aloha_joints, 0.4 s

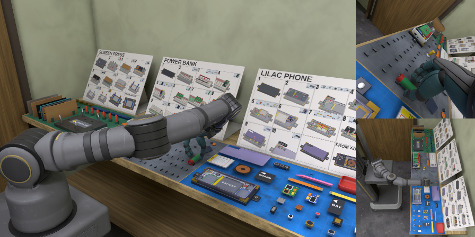R joints 58 80 79 61 -39 85 -91, 523 -122 26, 0 -1 -100, 1 100 -1, 31, tips 13 17 105, 18 61 105, 3 61 105. Torso joints 489. Base. Camera -184 -594 494, 74 57 -37, 60 -80 -2
[1.015, 1.391, 1.378, 1.066, -0.677, 1.490, -1.590, 0.39, 0.013, 0.017, 0.105, 0.018, 0.061, 0.105, 0.003, 0.061, 0.105, 0.489, 0.000, 0.000, 0.000]

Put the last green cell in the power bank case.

[1.011, 1.405, 1.366, 1.064, -0.682, 1.480, -1.606, 0.35, 0.013, 0.020, 0.105, 0.018, 0.059, 0.105, 0.003, 0.059, 0.105, 0.489, 0.000, 0.000, 0.000]
